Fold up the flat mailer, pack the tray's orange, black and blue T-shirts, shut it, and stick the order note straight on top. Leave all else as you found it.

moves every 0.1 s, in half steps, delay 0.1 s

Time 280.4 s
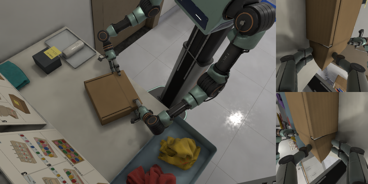C559 R500756435541558430476581553050t500465646i512533646m488532646e539683504 L529756380467564569466423554049t500534645i512468647m488468647e607683379

L500498500489500494500t500495500
Rt500507499 L500500500492500495500
R500504500t500507499 L500504500t500494499
R500508500t500508499 L500508500
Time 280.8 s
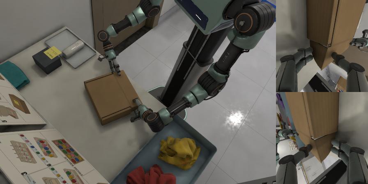C559 R500756435541558430476581553050t500466645i512533646m488532646e539683504 L529755380469568566464427558049t500534646i512468647m488468647e608683381

R500510500 L500510500
L500510500
R500508500
Rt500509499
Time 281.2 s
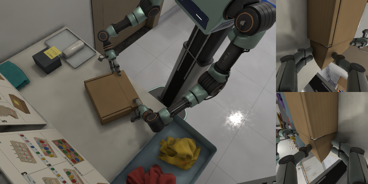C559 R500757435541558430476581553050t500465645i512533646m488532646e538683504 L529756380469568567465426558049t500534645i512468647m488468647e608683380

hold
Rm500500501 Lt500493500
R499508498502502499500t500510499
R499508498499502498500
R497510497497500497500
R497510497497500497500t500510499
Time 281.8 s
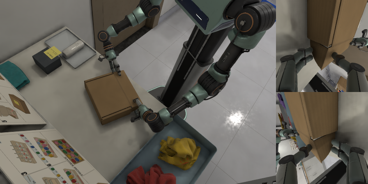C559 R500757435542556428478583551050t500465646i512533646m488532647e537683503 L529756380469568567465426558049t500534646i512468647m488468647e608683380

R497508497497500497500 L497508499t500492499
R499508496497502497500t500511499
R499508496497502497500i500499501
R498510494497502497500t500512498
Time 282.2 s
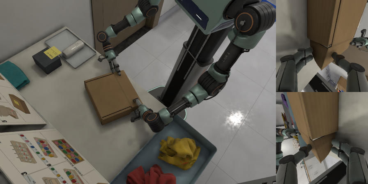C559 R500757435543552426479585548051t500465646i512533646m488532647e535682503 L529756380469568567465426558049t500534646i512468647m488468647e608683380

R500508494497500499500
R500508494i500498501
Rt500513497m500500499
R500508494499502498500t500514497
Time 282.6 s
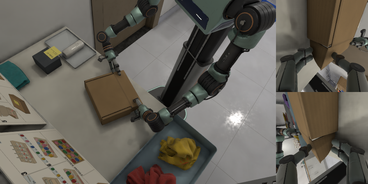C559 R500757435544551426479586547051t500465646i512533646m488533647e535682502 L529756380469568567465426558049t500534646i512468647m488468647e608683380

hold
Ri500497501 Lt500492499
R497508497t500513497
Rt500513497
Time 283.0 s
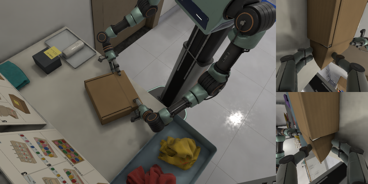C559 R500757435544550425480586546049t500466646i512533647m488533646e535682502 L529756380469568567465426558049t500534646i512468647m488468647e608683380

hold
Ri500498499
hold
Rt500513498
R497502499508500503500 L497504499
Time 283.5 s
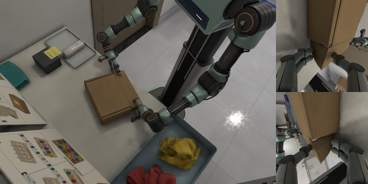C559 R501757435544550425480587546049t500467645i512532647m488532646e534682502 L529756380469568567465426558049t500534646i512468647m488468647e608683380

R496498500513500506500 L497502499
R496496501515502505500 L499500498t500492499
R496498501513502506500i500500499 L499498498
R499500503i500501500
